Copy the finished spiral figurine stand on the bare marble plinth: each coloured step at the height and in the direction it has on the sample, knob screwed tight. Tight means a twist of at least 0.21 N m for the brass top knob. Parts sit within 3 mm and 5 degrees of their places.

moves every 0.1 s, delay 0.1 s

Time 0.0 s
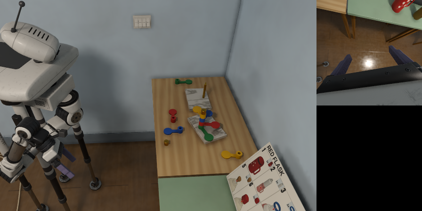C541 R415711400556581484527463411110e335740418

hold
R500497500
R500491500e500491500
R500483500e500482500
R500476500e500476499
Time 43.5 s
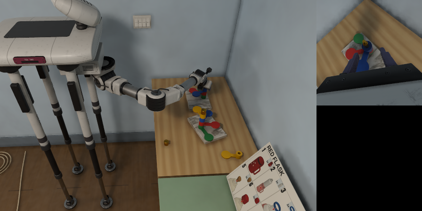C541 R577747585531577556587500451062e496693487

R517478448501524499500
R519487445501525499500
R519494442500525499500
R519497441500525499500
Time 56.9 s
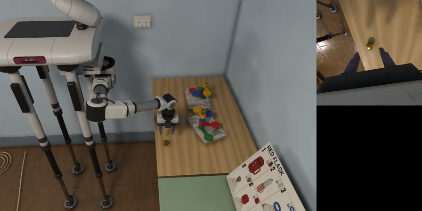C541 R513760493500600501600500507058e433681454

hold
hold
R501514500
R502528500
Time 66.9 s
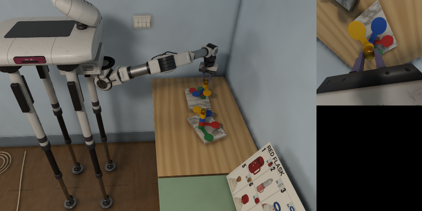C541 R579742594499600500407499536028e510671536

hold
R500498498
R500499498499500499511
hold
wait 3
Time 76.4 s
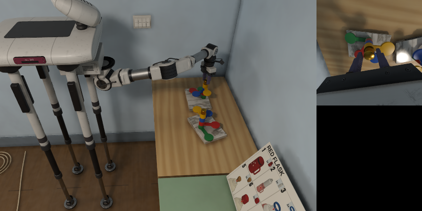C541 R579742593500600500557500418039e513680532

R500500501500445501500
R500500501500445501500
R500500500500445501500
R500500500500445501500
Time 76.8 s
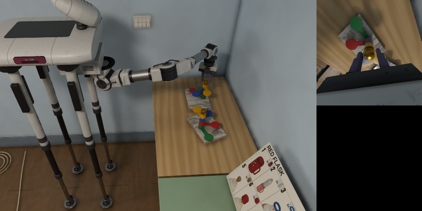C541 R579741593500600500599500483039e513683532

R500500500501445501500
R500500500501445501500
R500500499501445501500
R500500500500445501500
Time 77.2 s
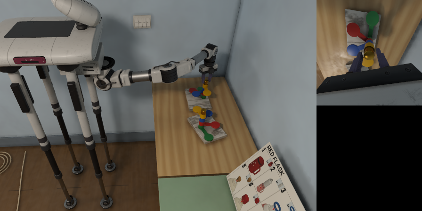C541 R579742593500600500586500551039e513684531

R500501500500446501500
R500501501500446501500
R500500500501449501500
R500500500500467500500
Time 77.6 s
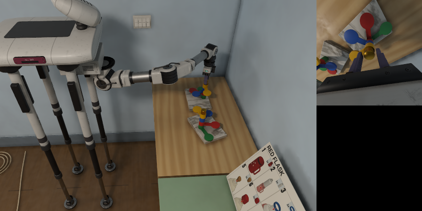C541 R579742593500600500525500597039e514686531

R500500500500487500500
hold
R500500500500500500460
hold
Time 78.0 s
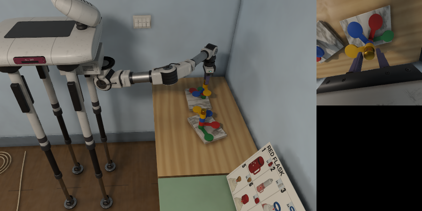C541 R579742593500600500495500600039e514686531

hold
hold
hold
hold
R500500500500504500500
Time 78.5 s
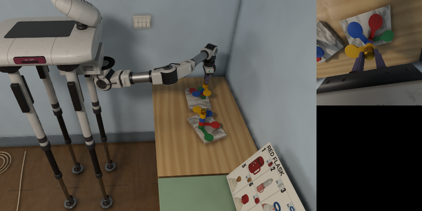C541 R579742593500600500495500600028e514686531

R500500500500522500500
R500500500500542499500
R500500500500553499500
R500500500499555499500
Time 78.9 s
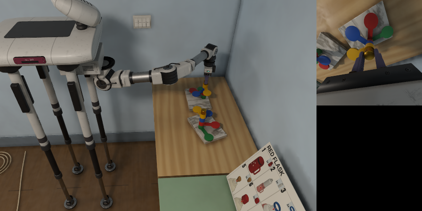C541 R579742593500600500526500597028e514686531

R500500500499555499500
R500500500499555499500
R500500500500555499500
R500500500500555499500
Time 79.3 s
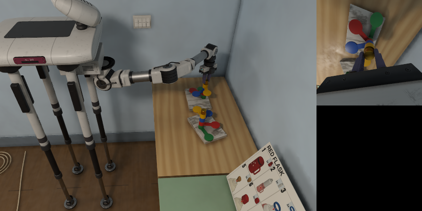C541 R579742593500600500591500540028e513684531

R500500500499555499500e498492501
R500500500499555499500
R500500500499555498500
R500500500499555498500
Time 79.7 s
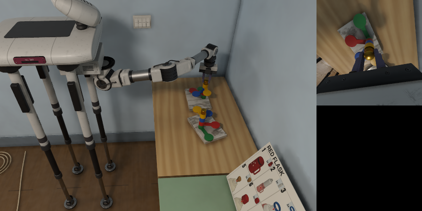C541 R579742593499600500596501472028e513682532

R500500500499554498500
R500500500498554498500
R500500499498555498500
R500500499498555499500
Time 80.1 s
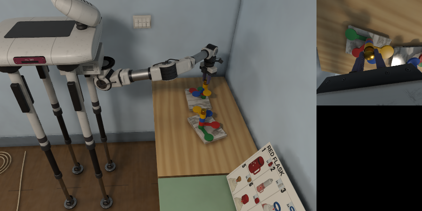C541 R579742593499600501548501412028e513680532

R500499499499555499500
R500499500498555499500
R500499500498555499500
R500499500499555500500
